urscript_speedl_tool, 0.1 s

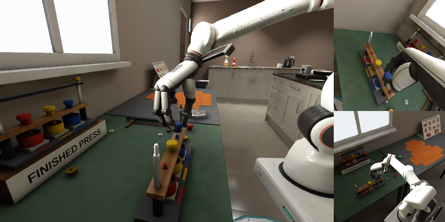R 32 200 468, 6 99 -12, -90 0 -43, 21, tips 21 43 176, 34 85 178, 9 85 178, -14 60 80, -31 60 72. Base. Camera 337, 0 33 95, 100 0 0

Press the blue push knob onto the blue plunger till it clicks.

speedl(in_tool([-0.003, 0.002, 0.022, 0.00, 0.00, 0.00]), a=5)
rq_move(243)
set_thumb([0.000, 0.000, 0.000])
set_index([0.000, 0.000, 0.000])
set_middle([0.000, 0.000, 0.000])
set_ring([0.000, 0.000, 0.000])
set_little([0.000, 0.000, 0.000])
set_base([0.000, 0.000, 0.00])
